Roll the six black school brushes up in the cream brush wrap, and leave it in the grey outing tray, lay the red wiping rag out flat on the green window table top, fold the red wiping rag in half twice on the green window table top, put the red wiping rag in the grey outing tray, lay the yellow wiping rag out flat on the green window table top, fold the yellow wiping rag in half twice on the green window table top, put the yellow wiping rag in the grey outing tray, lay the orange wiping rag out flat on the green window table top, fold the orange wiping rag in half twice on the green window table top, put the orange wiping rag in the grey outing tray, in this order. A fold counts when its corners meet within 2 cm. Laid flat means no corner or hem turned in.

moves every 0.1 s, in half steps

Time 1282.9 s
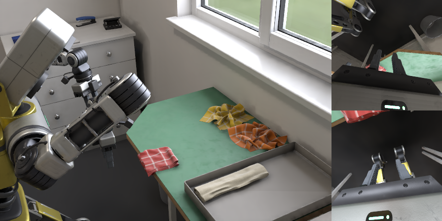C530 R440701518500600500537500407050e472609464 L421688581521597486548502588030e345646620

R504500499508502501500
R507502498515506501500
R509502499518508502500
R511504499518508502500
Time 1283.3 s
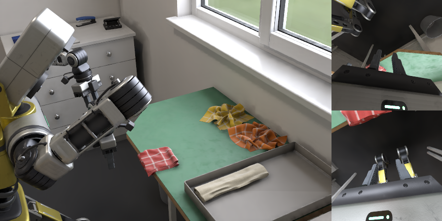C530 R441702517499600509534509406050e473610459 L421688581521597486548502588030e345646620

R513504498518506502500
R515504499516506501500
R515504499518508502500
R516504497518508502500
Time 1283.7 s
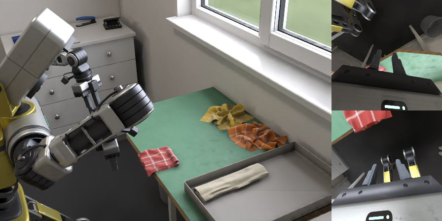C530 R444703517499597522529522407050e475611451 L421688581521597486548502588030e345646620

R518504498518506502500
R518506498516506501500
R518508498516506503500
R520506498518508504500e512530453
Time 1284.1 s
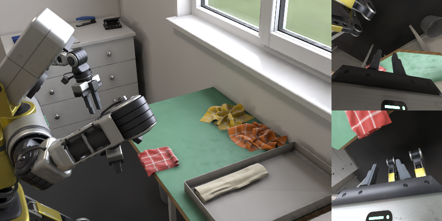C530 R448704517498594535524534409050e476614443 L421688581521597486548502588030e345646620

R522508497518508502500e516546446
R520508496516506501500e514548448
R520508496516506501500e512552447
R522510497518508502500e509558444
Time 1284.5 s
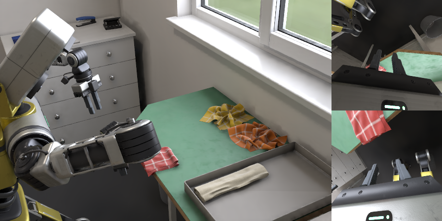C530 R453705516499589546519546413050e479624431 L421688581521597486548502588030e345646620

R523510495518508502500e502554446
R521510494518508502500e496554444
R520510496518508502500e493558445
R520512496518508502500
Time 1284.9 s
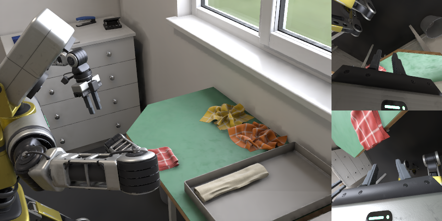C530 R457708515500581558513558419050e479636420 L421688581521597486548502588030e345646620

R521512494517506499500
R521512494516506501500
R519512494518508502500
R518514496518508502500
